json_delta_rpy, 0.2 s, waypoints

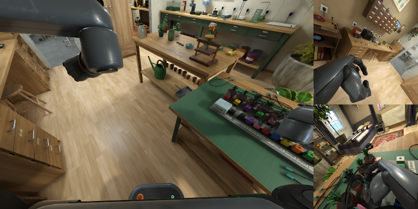R 381 -677 76, 73 -45 -52, -62 -76 -20, 0, tips 18 34 108, 25 56 109, 6 45 63, -14 43 57. L 507 243 344, 90 19 -40, 31 -91 27, 5, tips 17 -31 108, 25 -61 109, 6 -44 75, -13 -40 66. Base. Head -1 47. Camera 129 -1 526, 68 -2 -74, -3 -100 0

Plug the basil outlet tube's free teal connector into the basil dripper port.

{"right": {"position": {"x": -0.9, "y": 0.0, "z": -5.2}, "rotation": {"roll": 0.2, "pitch": 0.1, "yaw": 0.0}, "thumb": {"thumb_x": 4.5, "thumb_y": 24.5, "thumb_z": -15.5}, "index": {"index_x": -2.0, "index_y": -22.5, "index_z": -18.5}, "middle": {"middle_x": 0.0, "middle_y": 0.0, "middle_z": 0.4}, "ring": {"ring_x": 0.1, "ring_y": -0.2, "ring_z": -0.2}}, "left": {"position": {"x": 0.2, "y": -0.8, "z": 0.3}, "thumb": {"thumb_x": 0.3, "thumb_y": -0.4, "thumb_z": -0.3}, "index": {"index_x": 0.6, "index_y": 0.0, "index_z": 0.0}, "middle": {"middle_x": 0.0, "middle_y": 0.1, "middle_z": 0.1}, "ring": {"ring_x": -0.1, "ring_y": -0.1, "ring_z": -0.1}}}
